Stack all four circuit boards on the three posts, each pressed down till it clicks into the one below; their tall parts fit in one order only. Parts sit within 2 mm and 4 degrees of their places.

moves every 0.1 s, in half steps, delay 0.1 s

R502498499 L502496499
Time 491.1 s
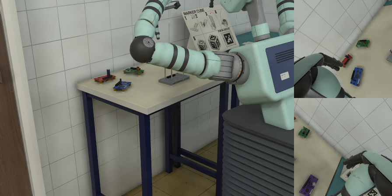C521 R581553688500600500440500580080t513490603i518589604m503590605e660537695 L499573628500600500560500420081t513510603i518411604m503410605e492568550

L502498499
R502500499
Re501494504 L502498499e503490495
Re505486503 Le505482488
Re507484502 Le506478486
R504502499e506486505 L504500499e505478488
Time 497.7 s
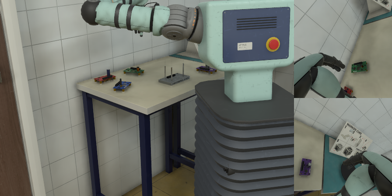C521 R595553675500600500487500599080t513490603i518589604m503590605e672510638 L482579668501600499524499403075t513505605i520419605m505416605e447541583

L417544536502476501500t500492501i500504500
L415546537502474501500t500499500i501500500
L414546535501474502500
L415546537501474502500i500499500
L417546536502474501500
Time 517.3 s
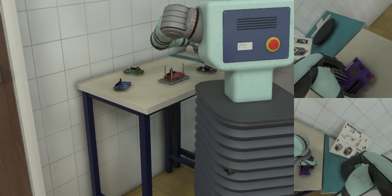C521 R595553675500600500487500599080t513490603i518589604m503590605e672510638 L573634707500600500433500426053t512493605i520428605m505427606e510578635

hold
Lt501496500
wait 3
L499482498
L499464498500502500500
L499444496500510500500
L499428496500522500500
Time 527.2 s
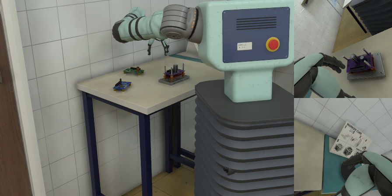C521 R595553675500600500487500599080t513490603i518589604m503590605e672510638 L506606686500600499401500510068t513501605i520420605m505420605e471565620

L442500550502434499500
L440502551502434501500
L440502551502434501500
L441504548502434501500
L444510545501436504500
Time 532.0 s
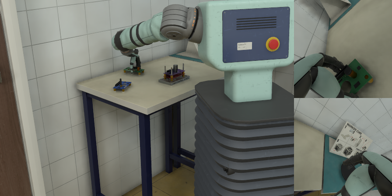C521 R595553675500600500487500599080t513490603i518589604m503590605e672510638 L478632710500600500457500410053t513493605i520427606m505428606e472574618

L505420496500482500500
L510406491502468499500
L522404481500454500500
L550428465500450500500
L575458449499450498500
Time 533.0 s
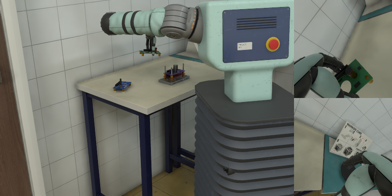C521 R595553675500600500487500599080t513490603i518589604m503590605e672510638 L503606693500600500529500404052t513492605i520427606m505428606e461556612

L590498439496450499500
L581498443496458501500
L570500453498466501500
L549506467498478501500
L527512480498490501500
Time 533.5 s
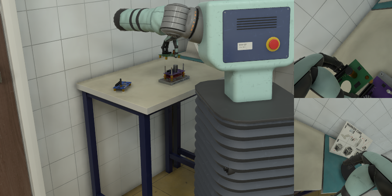C521 R595553675500600500487500599080t513490603i518589604m503590605e672510638 L526607677501600501568500427052t513492605i520427606m505428606e476554627

L511510488498496501500
hold
L501496498498500501500
L501496498
hold
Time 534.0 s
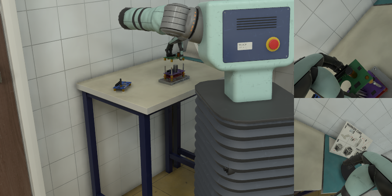C521 R595553675500600500487500599080t513490603i518589604m503590605e672510638 L529609675500600500570500429052t513492605i520427606m505428606e478554628

hold
Li500503500m500502499
L499498498
hold
hold
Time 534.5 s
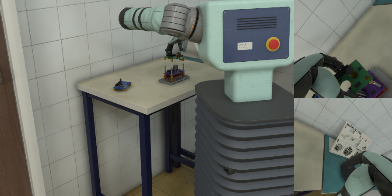C521 R595553675500600500487500599080t513490603i518589604m503590605e672510638 L529609675500600499570500429051t513492605i520428605m505429605e478554628

L499496498
hold
hold
L499500498503500497500
L499504496506500492500
L498504494506500492500
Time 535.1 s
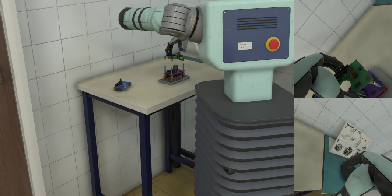C521 R595553675500600500487500599080t513490603i518589604m503590605e672510638 L528609675501600500570499429051t513492605i520428605m505429605e477554628

L497504497506500492500
L497506497506500492500
L498506494506500492500
L499504496506500492500
L499504496506500492500
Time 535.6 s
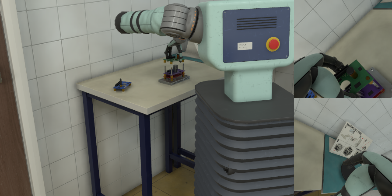C521 R595553675500600500487500599080t513490603i518589604m503590605e672510638 L528612675510599506570498429051t513492605i520428605m505429605e473558624

L499508496
L499514498501500498500
L501516498
L501514498
L501508498
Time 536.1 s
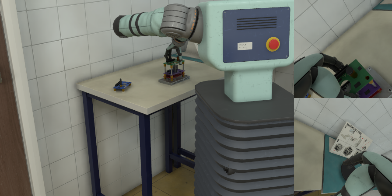C521 R595553675500600500487500599080t513490603i518589604m503590605e672510638 L528615675513599509570497428051t513492605i520428605m505429605e472561622

hold
hold
L499496498
L499498498t501496500
L499502498
L499508498
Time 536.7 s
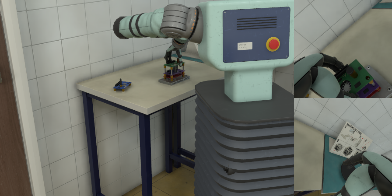C521 R595553675500600500487500599080t513490603i518589604m503590605e672510638 L528617675513599509570497428051t513492605i520428605m505429605e472562622

L501514498
L501516498499500498500
L499514498
L499510498t500497500i500502500
L499504498502500499500t500499500i500501500
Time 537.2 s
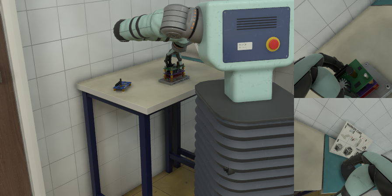C521 R595553675500600500487500599080t513490603i518589604m503590605e672510638 L528622675514599508570496428051t513492605i520428605m505430605e472565622

Lt500501500i500499500m500499500
Lt500502500i500498500m500498500
Lt500502500i500498500m500497500
Lt500503500i500497500m500497500
Lt500505500i500495500m500493500
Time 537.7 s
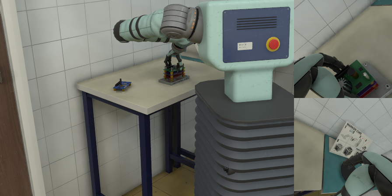C521 R595553675500600500487500599080t513490603i518589604m503590605e672510638 L528622675514599509570496428055t513495605i520426605m505427605e472566621

Lt500505500i500496500
Lm500496500
hold
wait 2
L501486498497500505500
L503476497495500510500
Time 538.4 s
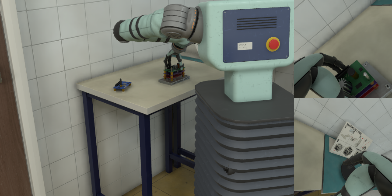C521 R595553675500600500487500599080t513490603i518589604m503590605e672510638 L528622675514599509570496428066t513500605i520422606m505421605e472566621

L508474491493500512500
L512476484490500515500
L513484480490500515500
L511494480493500510500
L507502488
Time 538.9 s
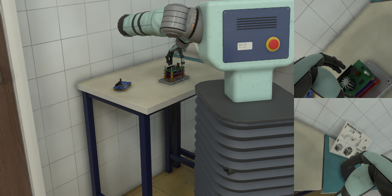C521 R595553675500600500487500599080t513490603i518589604m503590605e672510638 L530617671501600501570500429066t513500605i520422606m505421605e478560627

L502506493
L499508496
L499508498
hold
L501502498
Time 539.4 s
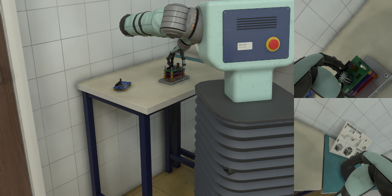C521 R595553675500600500487500599080t513490603i518589604m503590605e672510638 L530619670500600500570500429066t513500605i520422605m505421605e478561627

Lm500500501
hold
L499500498t500501500i500499500m500499501
L499486498
L497466497500498500500i500498500
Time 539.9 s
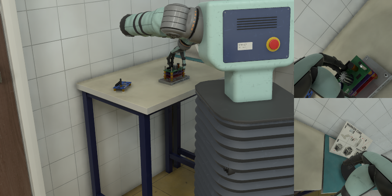C521 R595553675500600500487500599080t513490603i518589604m503590605e672510638 L530619670500600500570500429067t513500605i520421605m505421605e478561627

L486442494500494500500i500499500
L470428490500490500500
L441448482500486500500
L411476474498482501500
L398494471498482501500
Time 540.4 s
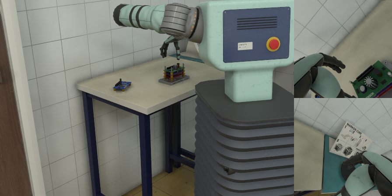C521 R595553675500600500487500599080t513490603i518589604m503590605e672510638 L520606667500600500576500435068t513501605i520420605m505420606e472550624

L396500472500482500500
L399500473500480500500
L400500473498480501500
L400500471499482502500
L400500471501482502500
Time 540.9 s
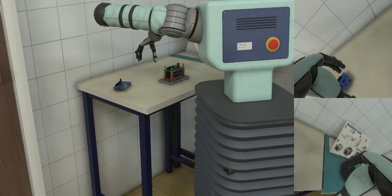C521 R595553675500600500487500599080t513490603i518589604m503590605e672510638 L492606660501600500587499450068t513501605i520420605m505420606e456546605

L400500473501482502500
L403506474501482502500
L422528477500484500500
L446546484500486500500
L473548491501490502500
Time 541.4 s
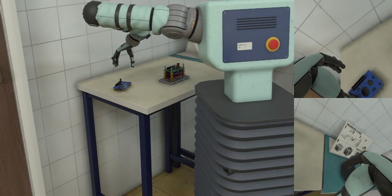C521 R595553675500600500487500599080t513490603i518589604m503590605e672510638 L467612653501600500594499465068t513501605i520420605m505420606e448542587

L494538495501494502500
L502518499
hold
hold
L503496497
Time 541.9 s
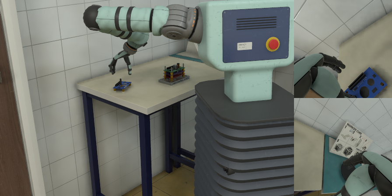C521 R595553675500600500487500599080t513490603i518589604m503590605e672510638 L464619653500600500595500469068t513501605i520420605m505420606e448546587

hold
L502506499
L502522499
L501540498
L501554498
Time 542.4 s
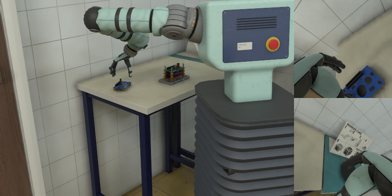C521 R595553675500600500487500599080t513490603i518589604m503590605e672510638 L464624653500600500595500468068t513501605i520420605m505420606e449549589

L503552497
L501536498
L501520498
L501506498500500500500
hold
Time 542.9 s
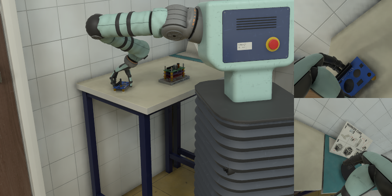C521 R595553675500600500487500599080t513490603i518589604m503590605e672510638 L464634653500600500595500469068t513501605i520420605m505420606e449555590

hold
Lt500495500i500505500m500505500
Lt500490500i500511500m500511500
Lt500489500i500511500m500511500
Lt500497500i500501500m500501500
Lt500498500i500499500m500499499
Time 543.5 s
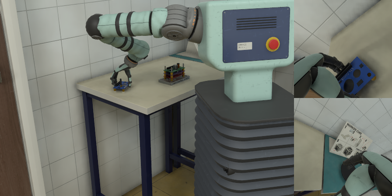C521 R595553675500600500487500599080t513490603i518589604m503590605e672510638 L464634653500600500595500469053t513494605i520428606m505428606e449555591

Lt500495500i500501500m500501499
Lt500496500
hold
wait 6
L504496499
hold
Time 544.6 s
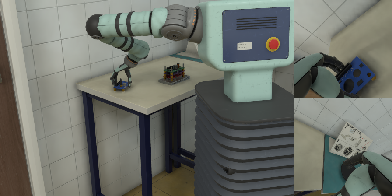C521 R595553675500600500487500599080t513490603i518589604m503590605e672510638 L464634653500600500595500469053t513493605i520428606m505428605e449555591

hold
hold
L502482499
L502464499
L501446498500502500500
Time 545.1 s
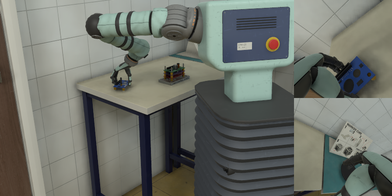C521 R595553675500600500487500599080t513490603i518589604m503590605e672510638 L465631653500600500595500468053t513493605i520428606m505428605e449554590

L501428498500506500500
L506414500500510500500
L518408505500514500500
L543424513500516500500
L571450523500518500500
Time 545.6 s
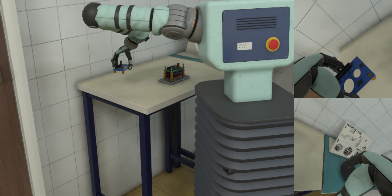C521 R595552675500600500487500599080t513490603i518589604m503590605e672510638 L469609654500600500591500458053t513493605i520428606m505428605e448543587

L587474529498518501500
L594490531498518501500
L598496530500518500500
L598496528502518499500
L596496529500518500500
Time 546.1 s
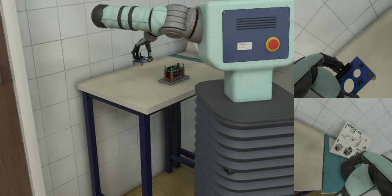C521 R595553676500600500487500599080t513490603i518589604m503590605e672510638 L492606662500600500583500445053t513493605i520428606m505428605e454547601

L596496529500518500500
L596498529501518498500
L594498529501516498500
L584498526500514500500
L571500521500512500500
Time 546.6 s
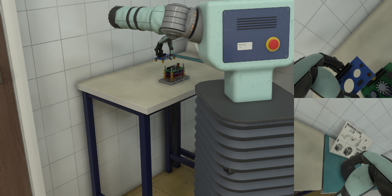C521 R595553675500600500487500599080t513490603i518589604m503590605e672510638 L518607671500600500573500432053t513493605i520428606m505428605e468551620

L548506513
L524510505502502499500
L510506499
L501500498
hold
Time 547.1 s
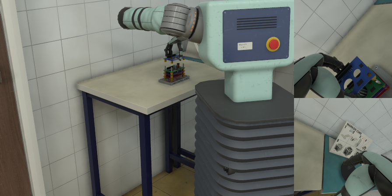C521 R595553675500600500487500599080t513490603i518589604m503590605e672510638 L528609674499600500570500429053t513493605i520428606m505428605e477553627

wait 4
L499498498
hold
hold
hold
L499502496499502498500
L499508496499502496500
L499512496
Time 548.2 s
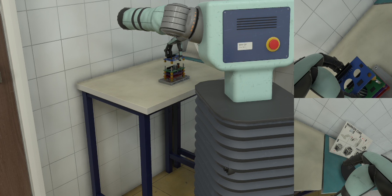C521 R595553675500600500487500599080t513490603i518589604m503590605e672510638 L527610674501600499570499428053t513493605i520428606m505428605e476555627

L499512496499500498500
L499512498499500498500
L499514498
L501514498
L501514498
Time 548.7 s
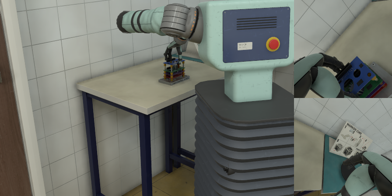C521 R595553675500600500487500599080t513490603i518589604m503590605e672510638 L527614674502600499570498428053t513493605i520428606m505428605e475557626

L499514498
L499514498
hold
hold
hold
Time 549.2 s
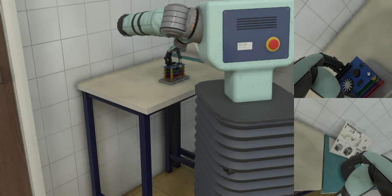C521 R595553675500600500487500599080t513490603i518589604m503590605e672510638 L527618674502600499570497428053t513493605i520428606m505428605e476560626

L499498498t500498500i500501500m500501500
Lt501500500i500501500m500501500
L501496498t500501500i500499500m500499500
Lt500502500i500498500m500498500
Lt500502500i500497500m500497500
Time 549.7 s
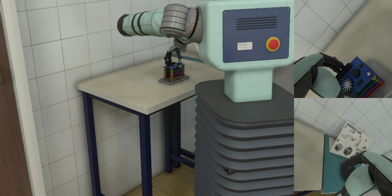C521 R595553675500600500487500599080t513490603i518589604m503590605e672510638 L527618674502600499570498428054t513494605i520428605m505427605e476560626

Lt500503500i500497500m500497500
Lt500504500i500496500m500496500
Lt500504500
hold
Lm500499500
L499492498
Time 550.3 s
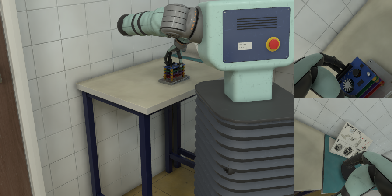C521 R595553675500600500487500599080t513490603i518589604m503590605e672510638 L527618674502600499570498428064t513499605i520422606m505422605e476560626

L499482498
L505474494501500502500
L509470489
L514476483501500502500
L518488482503498503500
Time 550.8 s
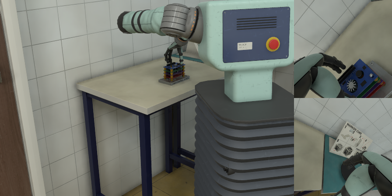C521 R595553675500600500487500599080t513490603i518589604m503590605e672510638 L528614673501600499570498428065t513500605i520422606m505422605e476557627

L515498485
L506504492
L501506498
L499506498
L499506498
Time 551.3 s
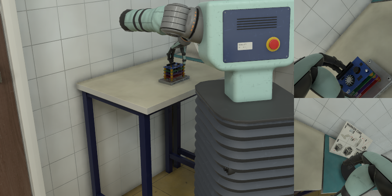C521 R595553675500600500487500599080t513490603i518589604m503590605e672510638 L531614670500600501570500429065t513500605i520422606m505422605e478556628

L501506498
L501504498
Li499499500
hold
hold
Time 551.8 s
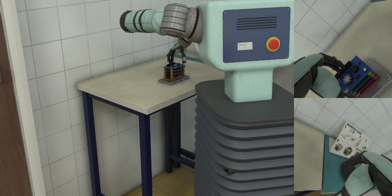C521 R595553675500600500487500599080t513490603i518589604m503590605e672510638 L531615670500600501570501429066t513500605i520421605m505421605e478557628

L499484498
L499464498
L499436498
L497414497
L482406495i501501500e482444487
